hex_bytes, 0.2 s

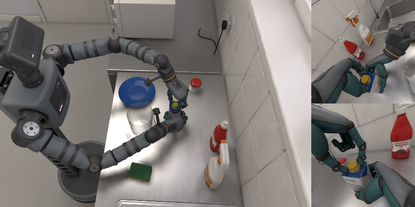R 85 1006 594, 1 57 82, 100 0 -1, 49, tips 16 16 124, 22 79 125, 4 80 125, -12 79 122, -27 83 110. L 86 922 592, 0 100 0, -74 0 67, 28, tips 15 -25 125, 24 -68 125, 6 -68 125, -10 -40 66, -22 -39 60. Camera 1059, -1 84 54, 100 1 0

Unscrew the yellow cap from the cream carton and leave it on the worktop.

800800800800800800A63800800800800800800800800800800800800800800800800800800800800800CBF8017C57FD80082F80180082F801800800800800800800
